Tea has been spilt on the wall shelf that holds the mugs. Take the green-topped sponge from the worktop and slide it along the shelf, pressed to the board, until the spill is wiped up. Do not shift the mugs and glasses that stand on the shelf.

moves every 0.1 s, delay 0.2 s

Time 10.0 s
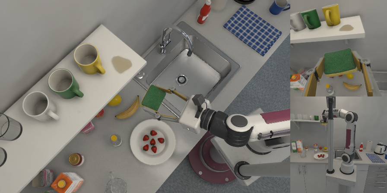C574 R507699313422541547551500586075

R502475534496509494500
R501484521
R501492511499503499500
hold
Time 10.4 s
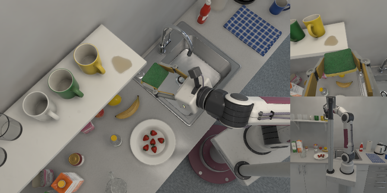C574 R508690326431550553561500579075

hold
hold
R498499501
R492496506500501500500
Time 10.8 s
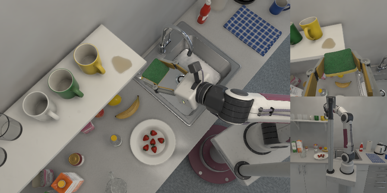C574 R508689327432550553562500579075

R483493514500502500500
R469494524500504499500
R460497532499505499500
R458502533499505499500
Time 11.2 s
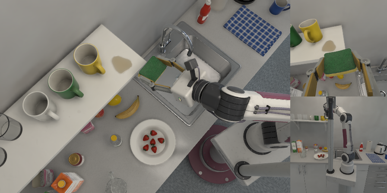C574 R503687331433550555563500577075

R464506530500504500500
R474511520
R484516512
R490514503
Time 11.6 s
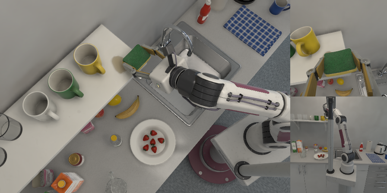C574 R490689341437552557567500574075

R491510497500500500500
R490505491
R488504488
R488503486
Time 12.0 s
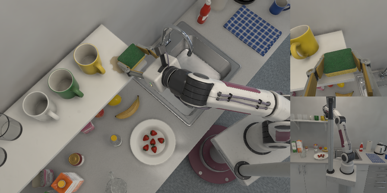C574 R487692341437551558567500574075

R487503487
R487502490
R487502495
R488502502
